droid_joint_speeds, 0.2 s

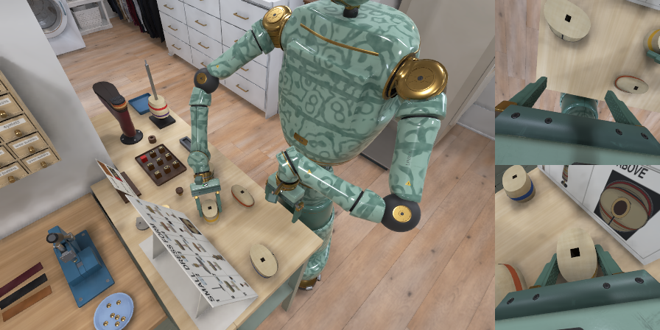R joints 59 29 -115 63 -6 15 -118, 471 -122 821, 29 64 -71, 91 -42 -1, 63. L joints 45 31 -75 116 85 -118 118, 328 101 960, 6 0 -100, 2 -100 0, 110. Torso joints 477. Base. Camera 745 415 1722, -44 -51 -74, -76 65 0

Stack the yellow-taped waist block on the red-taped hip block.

[0.31, 0.24, -0.16, 0.57, 0.07, -0.33, 0.28, 0.51, 0.00, 0.00, 0.00, 0.00, 0.00, 0.00, 0.00, 0.00, 0.000, 0.000, 0.000, 0.00]
